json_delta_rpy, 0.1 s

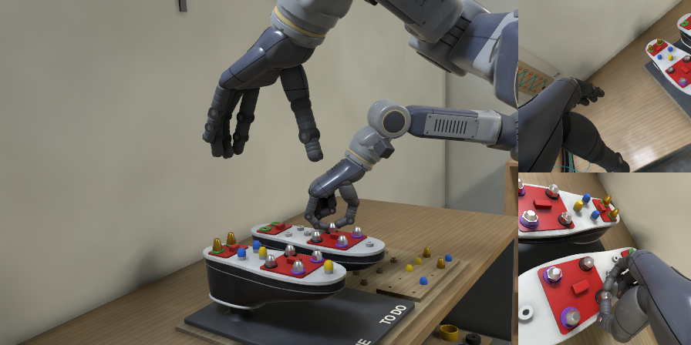R 550 -95 152, 0 0 -100, 79 62 0, 4, tips 13 33 107, 19 59 109, 6 45 63, -11 43 56, -22 42 51. L 392 266 381, 0 0 -100, -100 0 0, 96, tips 15 12 123, 21 -106 124, 4 -106 125, -13 -107 122, -28 -104 102. Base. Camera 2 747 482, 64 -74 -20, -77 -64 -6

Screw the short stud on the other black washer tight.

{"right": {"grip": 0.06, "thumb": {"thumb_x": -0.1, "thumb_y": -1.0, "thumb_z": 0.0}, "index": {"index_x": -0.1, "index_y": 1.0, "index_z": 0.1}}}
